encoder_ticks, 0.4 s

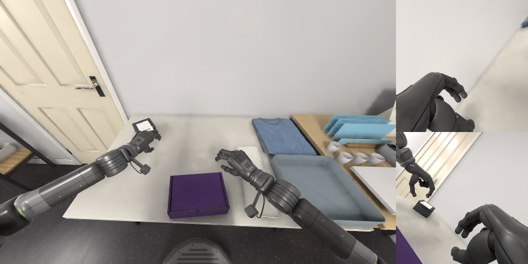R joints 1 46 -27 134 19 -24 22, 395 -93 956, 55 45 -70, 54 45 71, 23, tips 15 27 124, 24 65 125, 7 65 125, -10 40 66, -22 39 59. L joints 35 60 -51 119 7 -37 49, 515 208 937, 56 -7 -83, -74 40 -54, 40, tips 15 -19 124, 23 -74 125, 6 -74 125, -9 -40 66, -21 -39 60. Torso joints 311. Base. Head 0 41. Camera 88 1 1408, 73 0 -68, 0 -100 0
2064,2573,1746,3577,2266,1773,2298,23,15,27,124,24,65,125,7,65,125,-10,40,66,-22,39,59,2443,2725,1469,3406,2132,1623,2605,40,15,-19,124,23,-74,125,6,-74,125,-9,-40,66,-21,-39,60,311,0,0,2048,2049,2518

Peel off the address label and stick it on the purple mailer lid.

2064,2573,1746,3578,2266,1772,2299,20,15,29,124,23,65,125,7,65,125,-9,40,65,-21,39,59,2282,2558,1612,3327,1726,1531,2803,29,16,-30,123,23,-69,125,6,-68,124,-10,-40,65,-21,-39,59,311,0,0,2048,2048,2518
